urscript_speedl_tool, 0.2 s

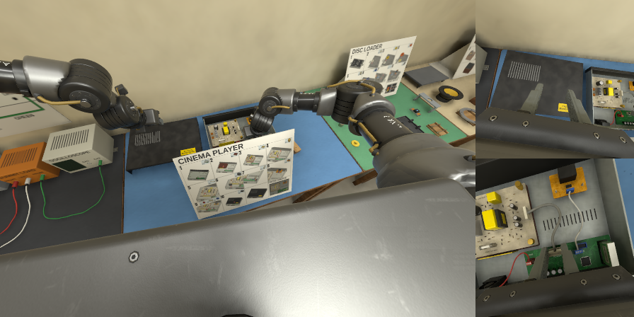R 71 648 475, -9 94 33, 96 0 27, 25. L -323 466 409, -9 82 56, 99 0 16, 46. Base. Camera 701, 0 88 48, 100 0 0

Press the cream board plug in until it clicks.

speedl(in_tool([-0.008, 0.000, 0.024, 0.00, 0.00, 0.00]), a=5) # right
rq_move(255) # right
speedl(in_tool([0.000, 0.000, 0.000, 0.00, 0.00, 0.00]), a=5) # left
rq_move(149) # left
set_base([0.000, 0.000, 0.00])
